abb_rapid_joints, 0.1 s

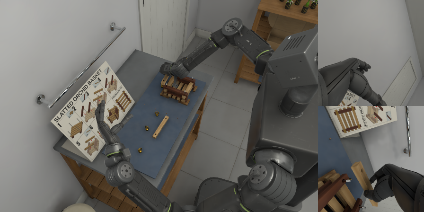R joints 86 58 -122 94 25 -59 70, 549 -427 147, -2 -51 -86, 99 -11 4, 6, tips 12 25 104, 14 50 106, 6 37 55, -8 33 49, -18 33 45. L joints 33 23 -6 100 104 -45 29, 567 116 511, -7 -99 15, -95 2 -30, 81, tips 13 10 103, 18 -89 104, 3 -89 105, -11 -90 102, -24 -88 86. Torso joints 804. Base. Camera 280 551 1195, 19 -57 -80, -95 -30 0
T_ROB_R: MoveAbsJ [85.6,58.4,-122.2,94.2,25.1,-59.2,69.6], vmax, fine, tool0;
T_ROB_R: g_MoveTo 5.9;
T_ROB_R: Set_thumb [11.7,25.2,104.5];
T_ROB_R: Set_index [14.4,50.2,105.6];
T_ROB_R: Set_middle [5.7,37.2,55.0];
T_ROB_R: Set_ring [-7.8,33.4,49.4];
T_ROB_R: Set_little [-17.6,33.0,44.6];
T_ROB_L: MoveAbsJ [32.8,22.6,-5.8,100.0,103.7,-44.6,29.3], vmax, fine, tool0;
T_ROB_L: g_MoveTo 80.6;
T_ROB_L: Set_thumb [12.6,10.3,103.3];
T_ROB_L: Set_index [17.8,-89.0,104.3];
T_ROB_L: Set_middle [3.3,-89.5,105.3];
T_ROB_L: Set_ring [-10.6,-90.1,102.1];
T_ROB_L: Set_little [-23.6,-87.9,85.7];
Set_torso [803.6];
Set_base [0.0,0.0,0.0];

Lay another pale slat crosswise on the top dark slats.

T_ROB_R: MoveAbsJ [83.7,60.3,-122.6,93.6,23.4,-58.4,71.3], vmax, fine, tool0;
T_ROB_R: g_MoveTo 0.0;
T_ROB_R: Set_thumb [13.5,39.9,100.0];
T_ROB_R: Set_index [15.7,36.7,99.9];
T_ROB_R: Set_middle [5.7,37.2,53.4];
T_ROB_R: Set_ring [-8.3,33.9,48.2];
T_ROB_R: Set_little [-17.6,33.4,43.6];
T_ROB_L: MoveAbsJ [32.8,22.6,-5.9,99.8,103.7,-44.7,29.2], vmax, fine, tool0;
Set_base [-0.1,0.1,0.0];
